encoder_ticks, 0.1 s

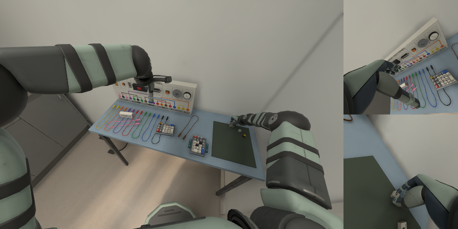R joints 101 39 -1 59 -10 -6 -22, 588 -512 18, 1 1 -100, 97 -23 1, 5, tips 13 27 105, 13 52 106, 6 37 61, -8 34 54. L joints 147 -1 43 85 44 -24 -3, 571 26 360, 0 0 -100, -100 0 0, 81, tips 13 10 103, 18 -89 104, 3 -89 105, -11 -90 102. Torso joints 771. Base. Camera 134 -13 684, 67 -9 -73, -13 -99 0
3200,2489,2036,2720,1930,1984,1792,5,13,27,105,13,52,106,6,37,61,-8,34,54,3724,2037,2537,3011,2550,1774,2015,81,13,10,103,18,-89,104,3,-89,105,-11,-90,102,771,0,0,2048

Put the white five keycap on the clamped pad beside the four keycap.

3200,2489,2036,2721,1930,1984,1792,0,13,32,104,14,47,104,6,37,58,-8,35,51,3724,2037,2537,3012,2550,1774,2015,81,13,10,103,18,-89,104,3,-89,105,-11,-90,102,771,0,0,2048
